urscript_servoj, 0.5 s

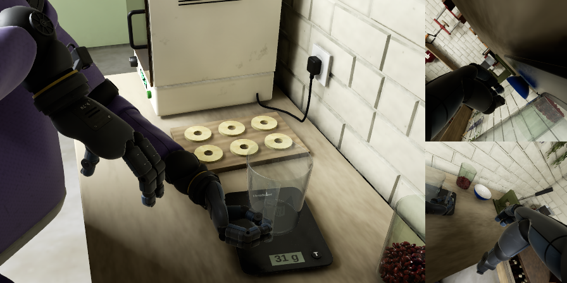R joints 99 1 -87 106 -120 100 -79, 407 72 282, 0 0 -100, 100 0 0, 83, tips 17 -11 104, 26 92 107, 7 92 107. L joints 4 33 -21 99 22 -1 -84, 539 274 83, 97 25 -1, -25 96 9, 3, tips 17 -29 105, 26 -48 106, 7 -48 106. Torso joints 424. Camera 723 -287 655, -38 74 -56, 89 46 1
servoj([1.7310, 0.0199, -1.5247, 1.8423, -2.0868, 1.7386, -1.3765]) # right
rq_move(0) # right
set_thumb([0.017, -0.011, 0.104]) # right
set_index([0.026, 0.092, 0.107]) # right
set_middle([0.007, 0.092, 0.107]) # right
servoj([0.0681, 0.5758, -0.3619, 1.7293, 0.3777, -0.0165, -1.4733]) # left
rq_move(245) # left
set_thumb([0.017, -0.029, 0.105]) # left
set_index([0.026, -0.048, 0.106]) # left
set_middle([0.007, -0.048, 0.106]) # left
set_torso([0.424])

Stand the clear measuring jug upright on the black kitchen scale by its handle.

servoj([0.0628, 0.5736, -0.3588, 1.7349, 0.3744, -0.0206, -1.4744]) # left
rq_move(193) # left
set_thumb([0.017, -0.017, 0.105]) # left
set_index([0.026, -0.061, 0.106]) # left
set_middle([0.007, -0.060, 0.106]) # left
